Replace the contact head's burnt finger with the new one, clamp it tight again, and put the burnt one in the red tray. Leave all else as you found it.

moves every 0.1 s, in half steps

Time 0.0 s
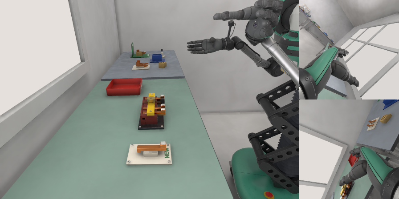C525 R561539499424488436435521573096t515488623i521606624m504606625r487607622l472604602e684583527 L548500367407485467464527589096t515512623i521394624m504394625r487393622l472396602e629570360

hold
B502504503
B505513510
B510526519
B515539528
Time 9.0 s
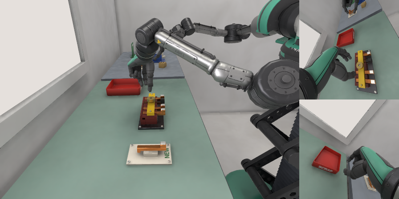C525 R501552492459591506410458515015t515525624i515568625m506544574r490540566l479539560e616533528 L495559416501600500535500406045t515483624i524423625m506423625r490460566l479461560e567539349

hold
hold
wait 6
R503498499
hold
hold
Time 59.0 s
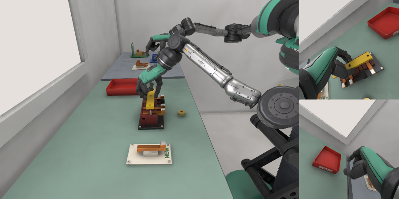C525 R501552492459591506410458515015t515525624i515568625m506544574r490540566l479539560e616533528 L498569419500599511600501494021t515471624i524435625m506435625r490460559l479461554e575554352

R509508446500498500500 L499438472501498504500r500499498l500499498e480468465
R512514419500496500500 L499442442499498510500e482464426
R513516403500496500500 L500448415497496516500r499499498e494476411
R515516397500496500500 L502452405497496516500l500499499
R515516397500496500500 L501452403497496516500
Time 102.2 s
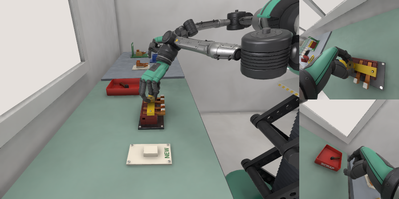C525 R504554492459591506410459514016t515525624i515568626m507543574r490540566l479539560e619517532 L499573419500600500580500560023t515472624i525434625m505434625r490460562l479461556e563523359

L500502500502558501500r500500497l500500498
L500502500502584501500t502478492i498510497r500500497l500500498e497500412
L500502500502598501500t502475491i498512496m501513495l500500498
L499500502502600501500t502472490i498513496m501514495r500499498l500499498
L499500502503602499500t502471489i498514496e510502429
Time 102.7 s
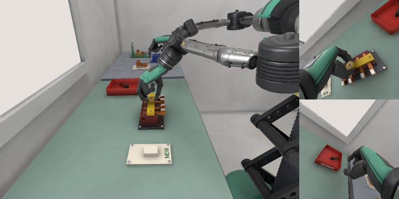C525 R504554491459591506410459514016t515525624i515568626m507543574r490540566l479539560e619516532 L499574419500600499600500491022t516472624i524435625m506434625r491460558l479460552e563524340

L499500502503600499500l500499499
L499498502504596501500r499499499l500499499
L499498502504594501500
L499498502502592501500
L499498502502592501500t502470488i497512496r500498499
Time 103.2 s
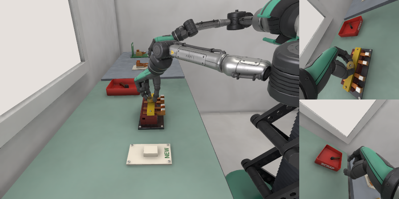C525 R504554491459591506410459514016t515525624i515568626m507543574r490540566l479539560e619516532 L499574419501600499557499418022t516472624i524436625m507434625r490459557l478458551e565526333

L499498502504592501500
L501498503504592501500
L501498504501584503500
L501498504502570501500
L502498505500548500500t496470488i499514495m499512495
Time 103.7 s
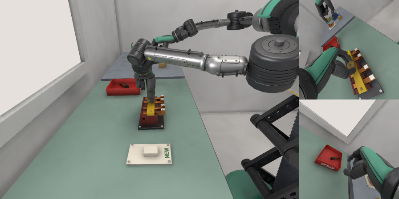C525 R504554491459591506410459514016t515525624i515568626m507543574r490540566l479539560e619516532 L499574419500600500491500400022t521472624i523435625m507436625r490457556l478458551e563526353

L505498504500524500500
Lt493471488
hold
L503498503498502499500
Lt492471488i498513496
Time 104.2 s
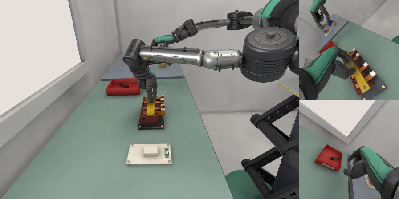C525 R504554491459591506410459514016t515525624i515568626m507543574r490540566l479539560e619516532 L499574419500600500476500403021t520472624i524436625m506436625r490457556l478458551e563523359

hold
L502496505t495483495i499507498m500506498e498490499
Lt500498500i500501500m500501500e498488499
L501494504t501500500i500499500m500499500
Lt500500499i500498500m500498500
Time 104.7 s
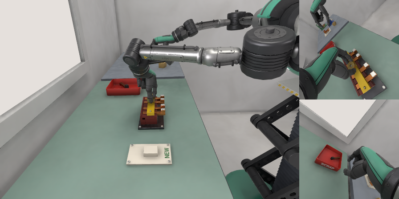C525 R504554491459591506410459514016t515525624i515568626m507543574r490540566l479539560e619517532 L499574419500600500476500403025t521475625i524435625m506436625r490457556l478458551e563522359

L502488501t499500499i500497500m500497500
L503470499t499500499i500497500m500497500
L503454497500498500500t497505500i500492500m500492500r500501502l500502502
L505444491502492501500t496509500i500490500m500490500r500502506l500502505
L505450480503482503500m501491500r500501505
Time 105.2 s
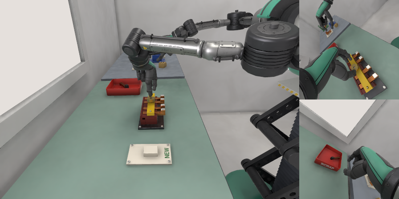C525 R504554492459591506410459514016t515525624i515568626m507543574r490540566l479539560e619517532 L499567419500600500477500403035t519479624i524428625m506429625r490458557l478460552e562520354

L506466472505472504500t497504500
L508480471509466503500t498501500r500500502l500500503
L511486470509466503500r500500502
L511486470509466505500r500500502l501500502e520502414
L511488470509464505500r500500502l501500502
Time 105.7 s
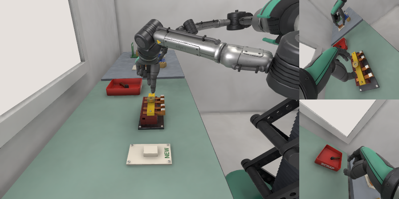C525 R504554492459591506410459514016t515525624i515568626m507543574r490540566l479539560e619517532 L501559412494600507506507400047t515485624i524423625m507422625r490459563l478461558e565522329

L511488470511464506500r500500502
L511488470511466506500
L511488470509466505500r500501501
L511488470509464505500
L510488472509464505500r500501501
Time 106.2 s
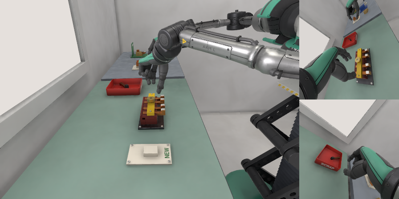C525 R504554492459591506410459514016t515525624i515568626m507543574r490540566l479539560e619517532 L503556404485598513537517409047t515485624i524423625m507422625r490459566l479461559e573522312

L510486472509464505500
L510488472509464505500
L511488470509466505500
L511488470509466503500
L510488472509464503500
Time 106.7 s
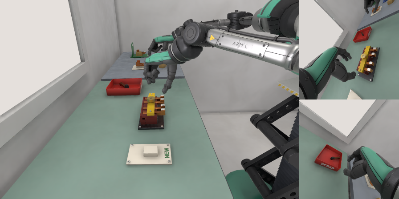C525 R504554492459591506410459514016t515525624i515568626m507543574r490540566l479539560e619517532 L505553397476596515562527427047t515485624i524423625m507422625r490460566l479461559e581520301

L508490471509464505500
L510488472509464505500
L510488472509464505500
L510490472509464505500
L510488472509464505500e513502488
